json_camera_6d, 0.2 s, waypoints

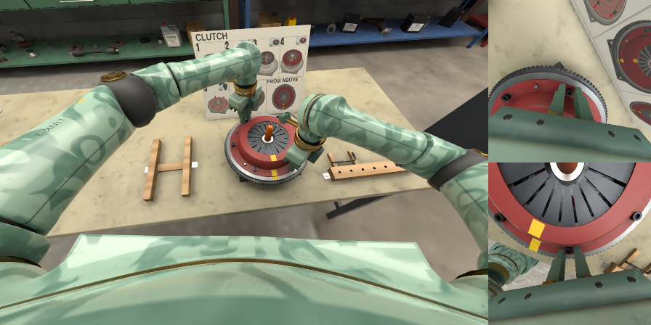R 156 6 508, 0 49 87, 65 -67 37, 18. L 5 -162 603, 1 48 88, 64 -67 37, 18. Base. Camera 529, 0 -49 -87
{"right": {"position": [0.156, 0.006, 0.508], "rotation": [-0.763, -0.564, 0.315, 0.646, -0.668, 0.369], "gripper": 0.018}, "left": {"position": [0.005, -0.162, 0.603], "rotation": [-0.767, -0.560, 0.314, 0.642, -0.674, 0.366], "gripper": 0.018}, "base": [0.000, 0.000, 0.000]}

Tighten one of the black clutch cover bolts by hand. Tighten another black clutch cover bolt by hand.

{"right": {"position": [0.156, 0.005, 0.509], "rotation": [-0.914, -0.354, 0.198, 0.405, -0.798, 0.445], "gripper": 0.010}, "left": {"position": [0.004, -0.161, 0.601], "rotation": [-0.916, -0.350, 0.196, 0.401, -0.803, 0.441], "gripper": 0.010}, "base": [0.000, 0.000, 0.000]}
